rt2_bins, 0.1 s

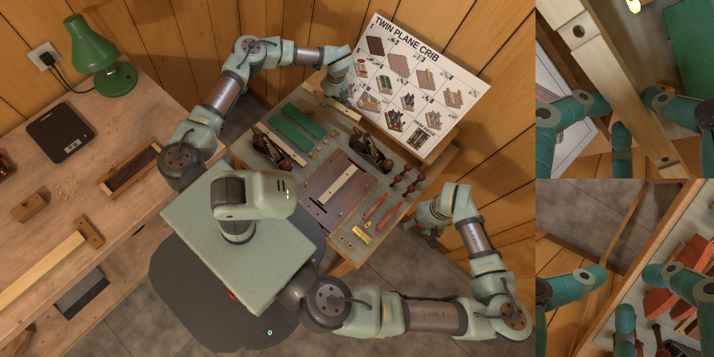R 473 -299 115, -1 0 -100, 0 100 0, 34, tips 0 -25 147, 22 12 147, -22 13 146. L 642 195 120, 13 1 -99, -98 -11 -14, 25, tips 0 24 147, 14 -12 144, -15 -12 144. Base. Camera -53 -159 1153, 28 27 -92, 70 -72 0

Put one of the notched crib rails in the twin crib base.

0 128 128 128 128 128 128 193 128 128 128 128 128 128 128 128 128 116 112 135 128 130 149 238 128 128 128 129 129 128 128 129 128 128 128 128
